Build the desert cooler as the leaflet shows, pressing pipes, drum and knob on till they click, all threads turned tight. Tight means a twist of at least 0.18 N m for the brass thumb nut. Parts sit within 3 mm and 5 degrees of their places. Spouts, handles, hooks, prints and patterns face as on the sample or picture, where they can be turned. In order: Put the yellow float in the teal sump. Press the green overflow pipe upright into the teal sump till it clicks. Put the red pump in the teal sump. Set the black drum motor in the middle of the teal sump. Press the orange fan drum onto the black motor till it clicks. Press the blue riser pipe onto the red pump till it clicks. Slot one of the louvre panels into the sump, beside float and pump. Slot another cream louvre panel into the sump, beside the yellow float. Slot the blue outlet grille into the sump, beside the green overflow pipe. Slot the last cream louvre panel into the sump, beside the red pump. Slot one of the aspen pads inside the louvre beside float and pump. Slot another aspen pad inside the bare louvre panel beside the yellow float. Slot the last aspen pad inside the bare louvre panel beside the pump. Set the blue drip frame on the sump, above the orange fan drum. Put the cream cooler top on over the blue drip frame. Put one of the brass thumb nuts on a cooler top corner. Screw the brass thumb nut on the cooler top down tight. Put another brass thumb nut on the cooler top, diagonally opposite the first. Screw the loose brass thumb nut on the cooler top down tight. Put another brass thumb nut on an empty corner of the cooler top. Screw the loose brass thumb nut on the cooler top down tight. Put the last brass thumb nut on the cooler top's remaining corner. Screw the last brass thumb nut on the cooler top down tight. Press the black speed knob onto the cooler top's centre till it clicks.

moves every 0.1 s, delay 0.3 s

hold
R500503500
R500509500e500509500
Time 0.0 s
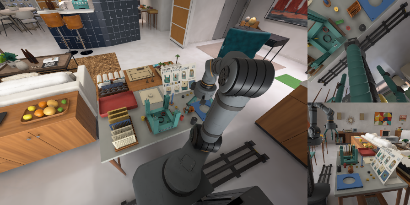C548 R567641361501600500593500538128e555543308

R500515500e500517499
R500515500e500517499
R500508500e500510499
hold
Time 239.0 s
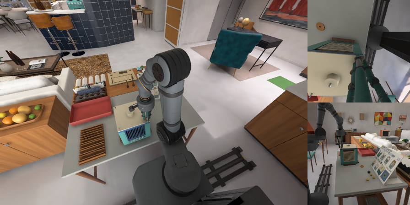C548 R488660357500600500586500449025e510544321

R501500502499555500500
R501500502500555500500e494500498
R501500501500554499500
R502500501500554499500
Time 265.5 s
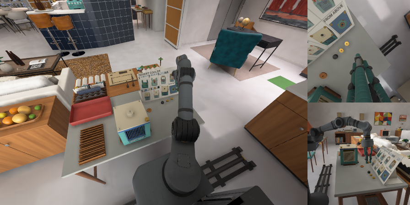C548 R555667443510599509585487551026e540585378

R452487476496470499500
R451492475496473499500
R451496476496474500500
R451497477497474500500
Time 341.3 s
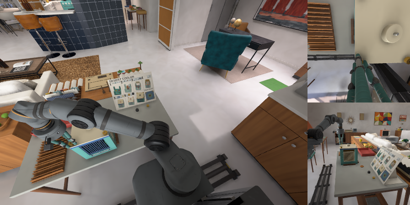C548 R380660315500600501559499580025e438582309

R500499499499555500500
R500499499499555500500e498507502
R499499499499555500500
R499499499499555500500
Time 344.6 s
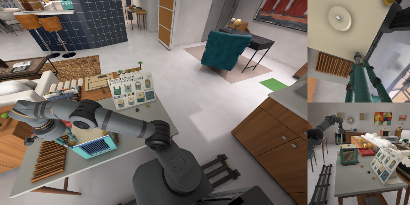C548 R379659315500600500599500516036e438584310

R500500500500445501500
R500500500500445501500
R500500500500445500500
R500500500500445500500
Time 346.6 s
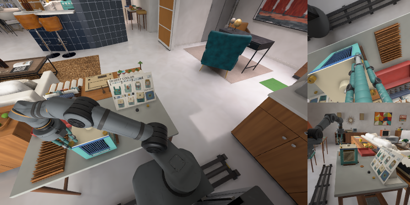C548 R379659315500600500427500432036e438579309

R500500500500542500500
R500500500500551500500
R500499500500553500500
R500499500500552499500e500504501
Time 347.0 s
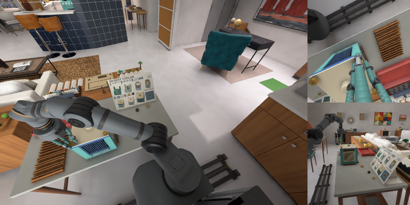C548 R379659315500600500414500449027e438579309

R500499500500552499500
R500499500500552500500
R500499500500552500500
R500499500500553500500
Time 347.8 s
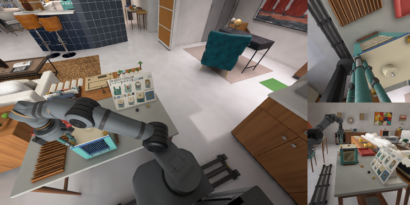C548 R379660315500600500451500587025e438580309

R500499500499551500500
R500499500499552499500e500505502
R500499500499552499500
R501499500500553500500
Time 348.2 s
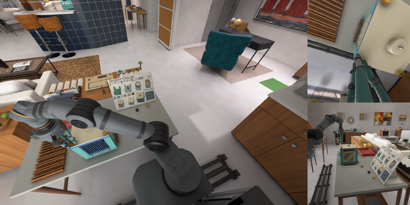C548 R379660315500600500527500596025e438582309

R501499499500552500500
R501499499500552500500e500506501
R500499499500552500500
R500499499499552499500
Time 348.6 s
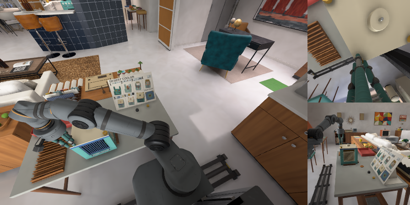C548 R380660315500600500588500548025e439583310

R500499499499552499500
R500499499500552500500
R500499499500554500500
R500499499499554500500e498508502
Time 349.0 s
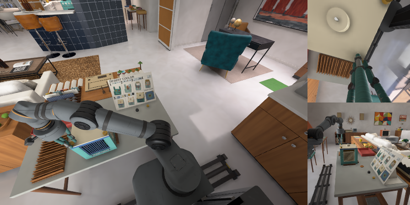C548 R379660315500600500596500472025e438586310

R500499499499551500500
R500499499500534500500
R499499500500515500500
hold
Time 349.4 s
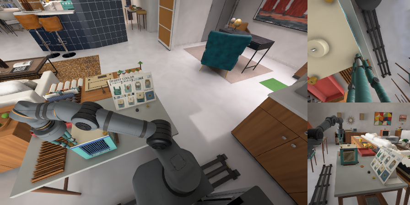C548 R380660315500600500551500414026e438588311

hold
R500498500500501500523
hold
R500497500
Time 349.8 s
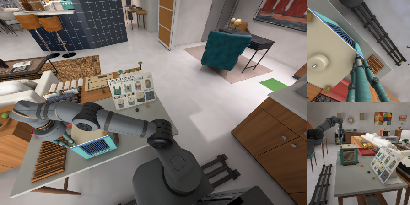C548 R380660315500600500532500405025e438589311

R500498500
R500494500
R501488501
R505477506500498500500
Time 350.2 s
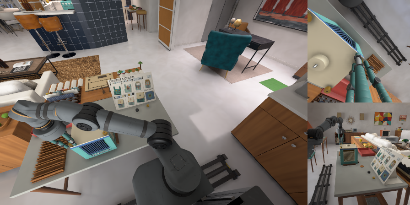C548 R379659315500600500532500405042e438588311

R512470512500495500500
R522476524500493500500
R531488535500492500500
R535496541500493501500
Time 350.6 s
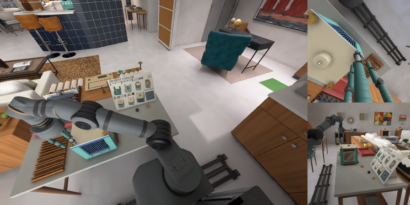C548 R381651317500600500534500406049e441582312

R536499541500493501500
R535501539500493500500e532495524
R535503539500493500500
R535505540500494500500
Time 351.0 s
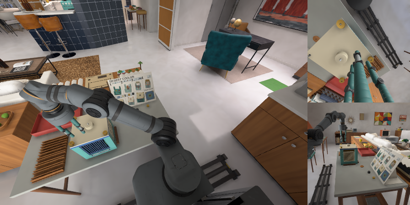C548 R394646331498600500544501410049e455576322

R535504540500494500500
R534504539500493500500
R534504539501493500500
R535504540501494500500
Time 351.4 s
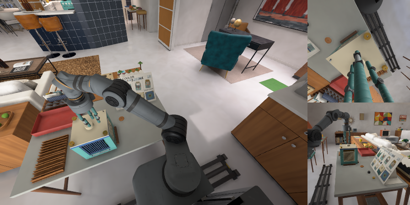C548 R410648349498600501553502415048e469574332

R535504540500494500500
R535504540500494500500
R534503540501494500500
R535503540501494500500
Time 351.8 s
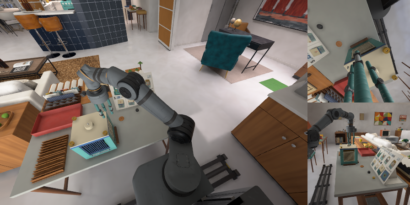C548 R425650367497600501562502421049e481572340

R535504540501494501500
R535504540500493501500e522506520
R535504540500493500500
R534504540501494500500
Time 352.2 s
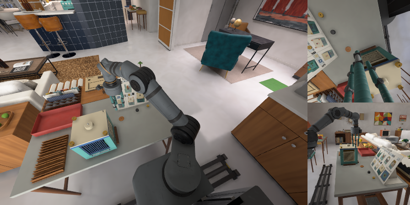C548 R441651384497600501569503428049e491572348

R534504540501494500500
R534504539501494500500
R535505540501493500500
R534508539501493501500
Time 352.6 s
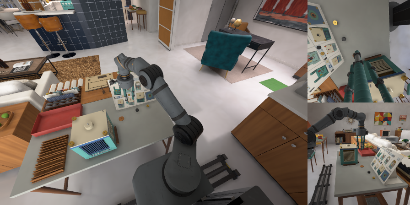C548 R456653401496600501576504435049e498575358

R533512538501493501500
R531520537502492500500
R528528534502491500500
R523537527502491500500
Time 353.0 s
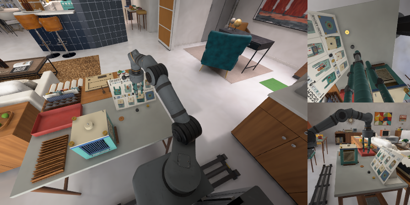C548 R472656419495600501582504443049e504580368

R518544521502492500500e509533515
R510549514502493501500
R506552509502493501500
R502552504502493500500
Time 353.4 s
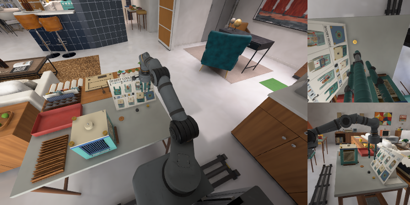C548 R483670431495600501589505455049e508593377

R499549501501494500500
R498543500501495501500
R498535501501497501500
R500523500501499500500
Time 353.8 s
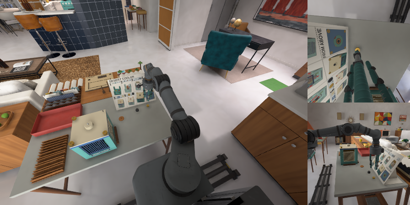C548 R486692435494600502593506464049e509606380

R500513500
R499506500
hold
hold
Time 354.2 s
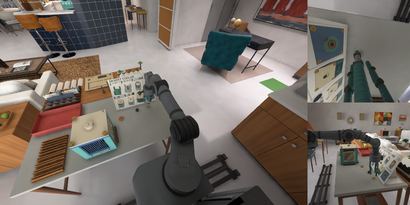C548 R486705434494600502595507468049e509613380

hold
R499506500
R498513501
R498519501
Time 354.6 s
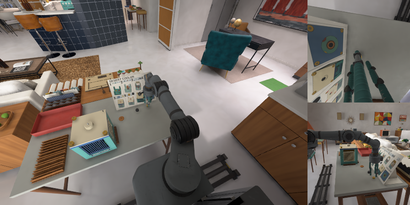C548 R485706435494600502595507468049e509613380

R498521502
R499517501
R499512501
hold
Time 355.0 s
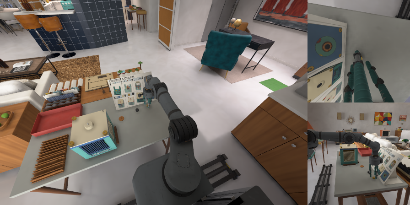C548 R485714435494600502594507468049e507620381

R500502500
hold
hold
R500500500500500500460
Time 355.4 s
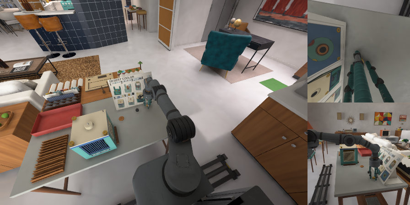C548 R484716435494600502594507468048e506622381

R500498500500499501460
R500498501500500501460
R500499500500500500460
R499500500500500500463
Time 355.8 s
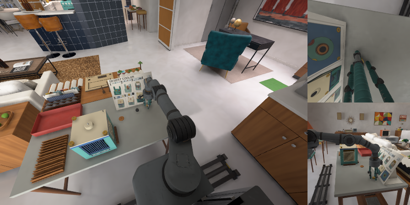C548 R484716435493600502595507468044e507621381

Re501505500
hold
hold
hold
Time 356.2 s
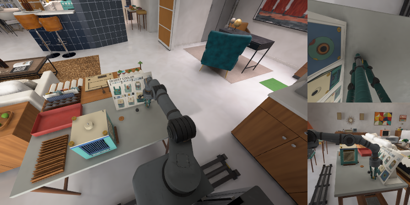C548 R484716435493600502595507468026e507622381

hold
hold
hold
hold
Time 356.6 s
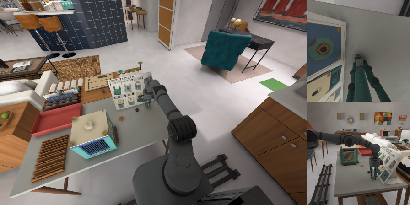C548 R484716435493600502594507468025e507623381

hold
R500494499500498500500
R499487499500494500500
R497480496501485499500
R493475493501477499500
R486473489501471499500
R482474486501469499500
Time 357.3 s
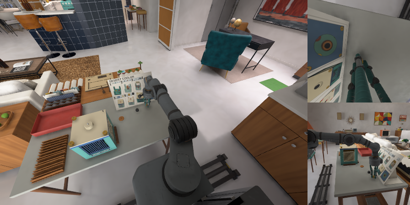C548 R484711435493600502598507479025e507618380

R479477482502468498500
R477478481501468499500
R476478480501468499500
R476479480501468499500
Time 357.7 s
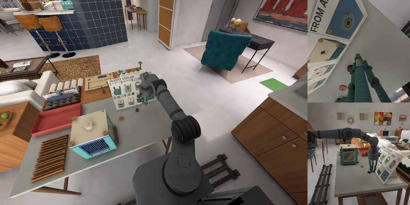C548 R476700429494600503597505525025e504607376

R475480480501468499500e486485489
R474481479501468499500e486488488
R473481479501469499500
R473481478501468499500
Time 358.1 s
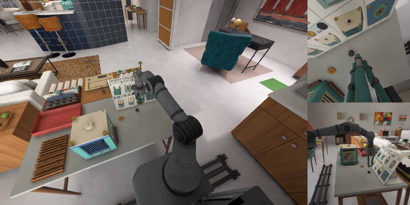C548 R465690420495600502573502568025e499598371

R473481478501468498500
R473481479501468498500
R472481479500468499500
R473481479500468499500
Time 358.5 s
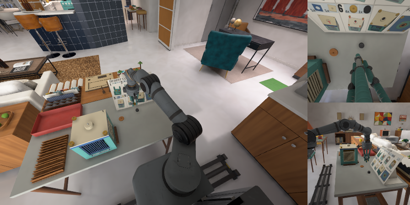C548 R454682411496600502533500594025e492592365

R474481479501468499500
R474481478501468499500
R473481478500468499500
R473481479500468499500
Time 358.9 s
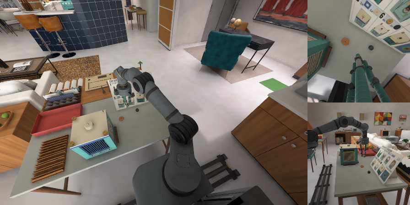C548 R442674402497600501484498599025e484586360

R473481480501468499500e482495487
R473481479501468500500
R474481479500468500500
R473481479500468499500
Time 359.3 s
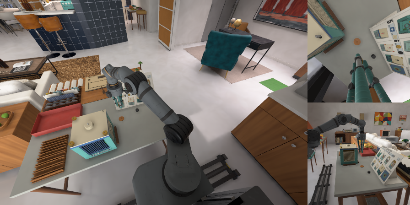C548 R430665392498600501439498580025e476583354

R473481479500468499500
R473481479500468499500
R474481479501468500500
R475483480501469500500
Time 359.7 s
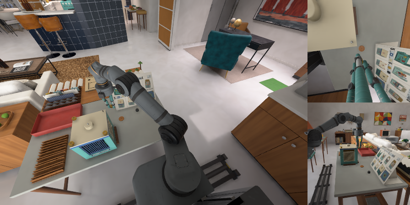C548 R418657383499600500409499541025e467580348

R478487483500474499500
R482493487500480499500
R490502493500488500500
R497507497
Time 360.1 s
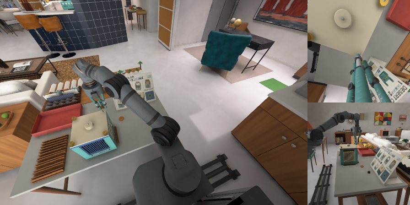C548 R407649375500600500400500498025e456579343

R501505500
hold
hold
hold
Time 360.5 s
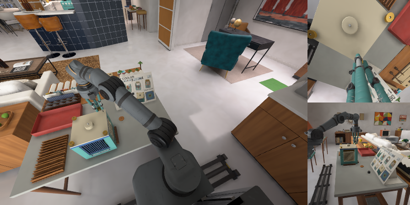C548 R404651373500600500401500487025e454580341

R500500500
hold
hold
R502505503
R504509506
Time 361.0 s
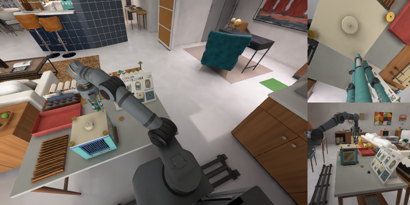C548 R404651373500600500401500487025e454580342

R505510507
R504510506
R502508503
R501506501
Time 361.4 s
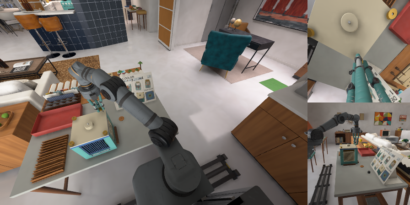C548 R406654375500600500401500487025e456581343

R500506500
R500506500e500506502
R500507501
hold
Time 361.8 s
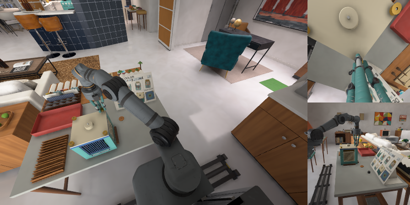C548 R406656376499600500401499487025e456582344

hold
R500504501
R500502500
R500501500
R500501499
